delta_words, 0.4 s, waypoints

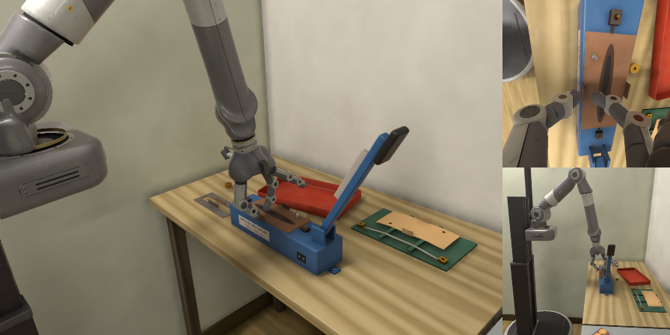R -12 484 912, 14 98 12, 77 -18 61, 14, tips 0 -20 176, 30 124 157, 0 18 178, -30 125 157. Base. Camera 593, -3 38 93, 100 8 0

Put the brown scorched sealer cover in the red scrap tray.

R down 15 tipaway 0 close 1t500500500i500500500m500500500r500500501 B500500500
